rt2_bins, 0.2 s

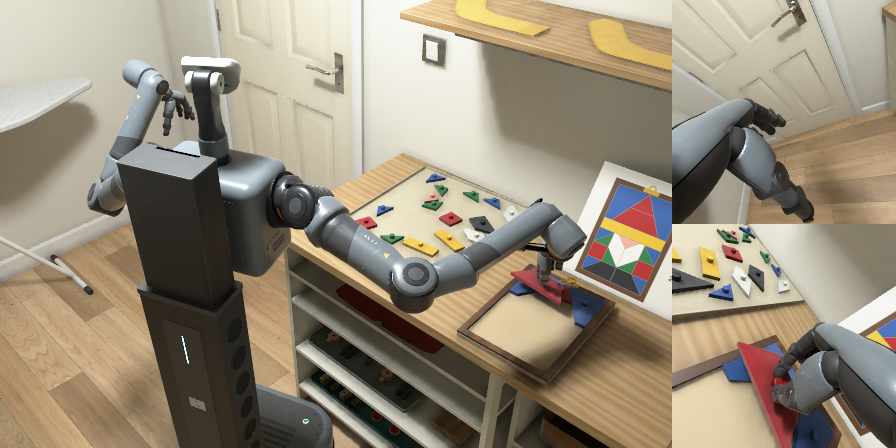R 327 -712 78, 0 1 -100, 99 16 0, 1, tips 17 32 123, 24 57 125, 6 44 70, -13 41 62. L 450 426 228, 0 0 -100, -100 0 0, 96, tips 17 13 122, 29 -106 123, 6 -107 125, -18 -107 121. Base. Camera -998 -796 1105, 74 36 -57, 42 -91 -3

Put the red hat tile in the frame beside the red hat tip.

0 115 111 120 129 126 141 255 128 128 128 128 128 128 128 128 128 128 128 128 128 128 128 128 128 128 0 128 128 128 128 128 128 128 128 128 128 128 128 128 128 128
